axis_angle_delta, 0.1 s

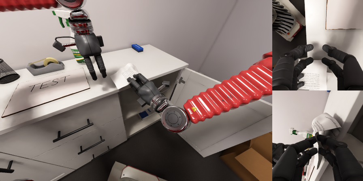R 506 126 863, 65 76 -3, 21 -21 -95, 0, tips 15 -6 148, 18 5 147, -18 6 148, -18 -7 148. L 458 263 901, 0 0 -100, 71 71 0, 20, tips 18 18 146, 18 -18 147, -18 -18 147, -18 18 147. Head 16 44. Camera 193 23 1115, 69 20 -70, 28 -96 0

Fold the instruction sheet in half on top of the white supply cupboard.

right position: -0.2 0.2 -0.9; rotation: -0.70 -0.71 0.00 4.8; gripper: 0.0; thumb: 0.4 3.3 -2.3; index: 0.0 -4.3 -3.4; middle: 0.0 -4.4 -3.5; ring: 0.0 4.4 -3.5
left position: -0.1 0.0 0.0; rotation: -0.63 -0.74 -0.22 0.1; gripper: 2.0; thumb: 0.0 0.0 0.0; index: 0.0 0.0 0.0; middle: 0.0 0.0 0.0; ring: 0.0 0.0 0.0
